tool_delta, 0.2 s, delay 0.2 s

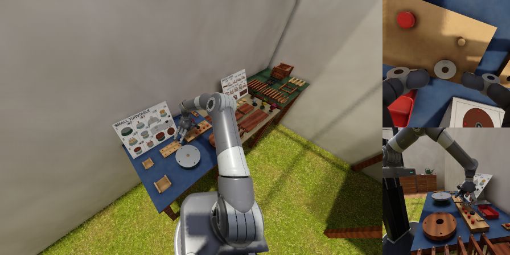R -39 853 694, 0 100 0, -59 0 -81, 41, tips 0 -35 158, 30 123 158, 0 30 159, -30 121 160. Base. Camera 1703, 0 75 66, 100 0 0

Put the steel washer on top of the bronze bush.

R499500517500500500502t500500500i500502498m500502501r500504496 B500500500
